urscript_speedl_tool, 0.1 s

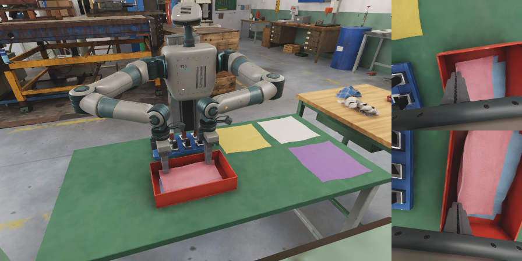R -144 609 708, 0 100 0, 27 0 -96, 2. L 39 608 760, 0 100 0, 28 0 -96, 2. Base. Camera 653, -1 51 86, 100 3 0

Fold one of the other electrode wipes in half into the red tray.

speedl(in_tool([0.002, 0.002, -0.003, 0.00, 0.00, 0.00]), a=5) # right
rq_move(220) # right
speedl(in_tool([0.004, 0.006, 0.000, 0.01, 0.03, 0.00]), a=5) # left
rq_move(220) # left
set_base([0.000, 0.000, 0.00])
